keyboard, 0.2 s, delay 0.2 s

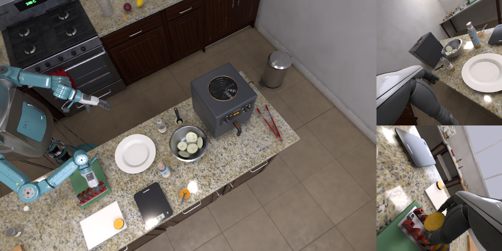R -650 1321 256, -28 94 -18, 53 0 -85, 34, tips 16 12 125, 15 80 126, 6 43 71. L -606 1119 655, 0 100 0, -99 0 -12, 96, tips 15 12 123, 21 -106 124, 4 -106 125. Base. Camera 1418, -7 90 43, 100 8 0

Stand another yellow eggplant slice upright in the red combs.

R> a2 f5 s2 k1 j2 x3
